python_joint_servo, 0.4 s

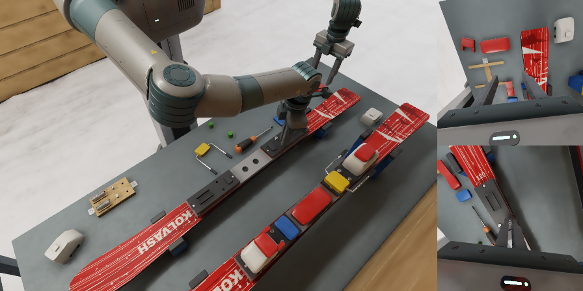R joints 81 2 -104 83 82 -75 -151, 565 102 127, -1 0 -100, 81 -58 -1, 9. L joints 89 74 -115 120 76 -68 -42, 448 434 146, 0 0 -100, 100 0 0, 68. Torso joints 890. Base. Camera 833 -361 801, -48 33 -81, 62 78 -4
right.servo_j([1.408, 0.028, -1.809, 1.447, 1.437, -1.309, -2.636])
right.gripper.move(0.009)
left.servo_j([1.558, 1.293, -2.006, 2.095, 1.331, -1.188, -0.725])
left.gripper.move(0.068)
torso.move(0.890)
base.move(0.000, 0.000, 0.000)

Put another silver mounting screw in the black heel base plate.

right.servo_j([1.402, 0.028, -1.812, 1.443, 1.431, -1.305, -2.637])
right.gripper.move(0.000)
